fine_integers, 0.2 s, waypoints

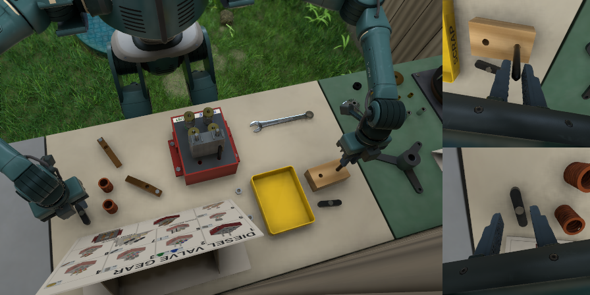R 461 -322 52, -1 -1 -100, -31 95 0, 38. L 539 405 114, 9 0 -100, 0 100 0, 17. Base. Camera 754 -57 881, -40 17 -90, 28 96 5
46074,-32201,5249,4899,-30882,55,3821,53929,40471,11394,-21,30555,-39,1729,0,0,0

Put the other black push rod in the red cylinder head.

46070,-32204,5250,4900,-30882,55,3821,53910,40449,11437,-10,30544,-37,0,-2,5,0
